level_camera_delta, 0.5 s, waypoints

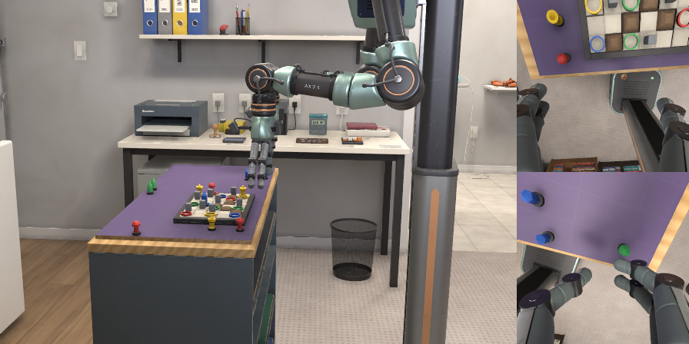R 40 370 2090, -1 100 3, -24 -3 97, 26, tips 0 -22 145, 12 21 147, -12 21 147. L 13 336 1509, 0 100 0, 22 0 98, 126, tips 0 75 145, 12 -74 147, -12 -74 147. Base. Camera 464, 0 21 98, 100 -1 0

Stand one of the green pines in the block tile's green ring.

R481525532501520500501t500500500i500500500m500501500 L499501499
